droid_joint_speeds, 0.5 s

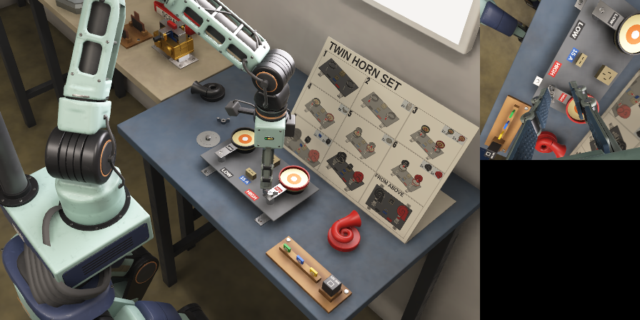R joints -38 37 -81 123 44 60 158, 369 -167 106, 0 1 -100, 71 71 0, 38. Torso joints 283. Base. Camera -252 -791 1056, 46 52 -72, 76 -65 1

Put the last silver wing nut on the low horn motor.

[-0.32, -0.26, 0.21, 0.00, -0.30, -0.17, -0.80, 0.72, 0.000, 0.000, 0.000, 0.000]
